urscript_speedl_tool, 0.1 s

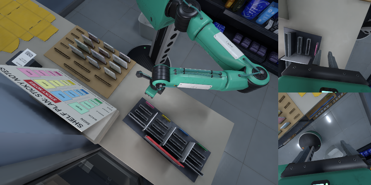R -343 455 999, 0 100 0, -51 0 86, 110. L 124 678 231, 0 100 0, 58 0 81, 24. Base. Camera 795, 7 94 32, 100 -8 0

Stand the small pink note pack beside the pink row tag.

speedl(in_tool([0.000, 0.000, 0.000, 0.00, 0.00, 0.00]), a=5) # right
rq_move(0) # right
speedl(in_tool([0.230, 0.051, -0.003, 0.00, 0.00, 0.00]), a=5) # left
rq_move(200) # left
set_base([0.000, 0.000, 0.00])
